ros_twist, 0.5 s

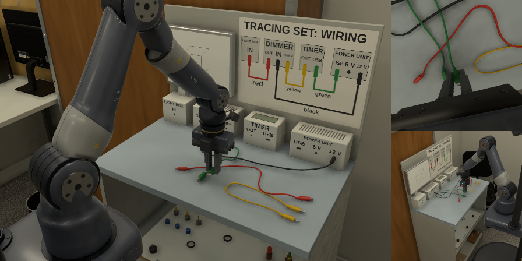R 461 -107 47, 0 0 -100, 5 -100 0, 16. Base. Camera -305 -578 663, 72 50 -48, 55 -83 -3

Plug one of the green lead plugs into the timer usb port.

twist: {linear: {x: 0.107, y: -0.036, z: 0.049}, angular: {x: 0.00, y: 0.00, z: 1.78}}
gripper: {position: 0.008}
cmd_vel: {linear: {x: 0.000, y: 0.000}, angular: {z: 0.000}}
